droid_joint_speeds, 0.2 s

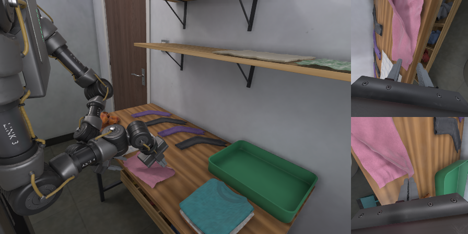R joints -4 -4 -24 103 29 -66 -110, 467 -109 89, 52 11 -85, 83 18 53, 2. L joints 40 1 -128 88 -17 -103 64, 330 49 23, 77 16 -61, -60 -13 -79, 40. Torso joints 935. Base. Camera 183 -663 585, 47 78 -41, 87 -49 5

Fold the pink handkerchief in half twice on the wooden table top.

[0.00, 0.00, 0.00, 0.00, 0.00, 0.00, 0.00, 1.00, 0.05, 0.02, 0.02, -0.01, -0.01, 0.06, -0.02, 0.64, 0.000, 0.000, 0.000, 0.00]
